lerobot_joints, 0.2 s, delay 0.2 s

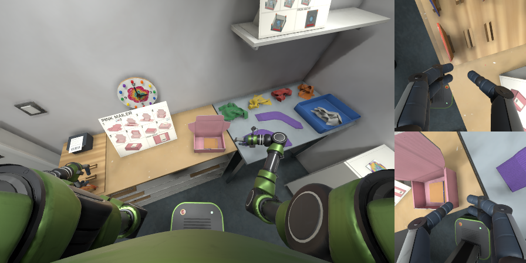R joints 29 7 90 72 -105 71, 534 -266 921, 36 45 -82, 4 -88 -47, 26, tips 0 -22 146, 12 21 147, -12 21 147. L joints 71 1 114 37 -92 113, 279 605 954, 3 15 -99, 100 -4 3, 26, tips 0 23 145, 12 -21 147, -12 -21 147. Torso joints 693. Base. Camera 103 1 1686, 55 1 -83, 1 -100 0
{"right_j1.pos": 29.0, "right_j2.pos": 7.2, "right_j3.pos": 89.7, "right_j4.pos": 72.2, "right_j5.pos": -105.1, "right_j6.pos": 71.5, "right_grip.pos": 21, "right_thumb_x.pos": 0.0, "right_thumb_y.pos": -22.2, "right_thumb_z.pos": 145.7, "right_index_x.pos": 11.5, "right_index_y.pos": 20.8, "right_index_z.pos": 146.5, "right_middle_x.pos": -11.5, "right_middle_y.pos": 20.8, "right_middle_z.pos": 146.6, "left_j1.pos": 71.3, "left_j2.pos": 1.3, "left_j3.pos": 114.0, "left_j4.pos": 37.2, "left_j5.pos": -92.4, "left_j6.pos": 112.9, "left_grip.pos": 21, "left_thumb_x.pos": 0.0, "left_thumb_y.pos": 22.5, "left_thumb_z.pos": 145.0, "left_index_x.pos": 11.5, "left_index_y.pos": -21.0, "left_index_z.pos": 146.7, "left_middle_x.pos": -11.5, "left_middle_y.pos": -20.9, "left_middle_z.pos": 146.6, "t1.pos": 693.1, "forward.pos": 0.0, "left.pos": 0.0, "turn_left.pos": 0.0}

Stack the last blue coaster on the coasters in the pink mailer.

{"right_j1.pos": 29.0, "right_j2.pos": 7.2, "right_j3.pos": 89.7, "right_j4.pos": 72.1, "right_j5.pos": -105.0, "right_j6.pos": 71.5, "right_grip.pos": 20, "right_thumb_x.pos": 0.0, "right_thumb_y.pos": -22.0, "right_thumb_z.pos": 146.0, "right_index_x.pos": 11.5, "right_index_y.pos": 20.5, "right_index_z.pos": 146.6, "right_middle_x.pos": -11.5, "right_middle_y.pos": 21.3, "right_middle_z.pos": 146.8, "left_j1.pos": 78.2, "left_j2.pos": 11.2, "left_j3.pos": 101.3, "left_j4.pos": 32.3, "left_j5.pos": -85.0, "left_j6.pos": 113.7, "left_grip.pos": 21, "left_thumb_x.pos": 0.0, "left_thumb_y.pos": 23.1, "left_thumb_z.pos": 145.0, "left_index_x.pos": 11.5, "left_index_y.pos": -20.9, "left_index_z.pos": 146.8, "left_middle_x.pos": -11.5, "left_middle_y.pos": -20.7, "left_middle_z.pos": 146.6, "t1.pos": 693.1, "forward.pos": 0.0, "left.pos": -0.1, "turn_left.pos": 0.0}
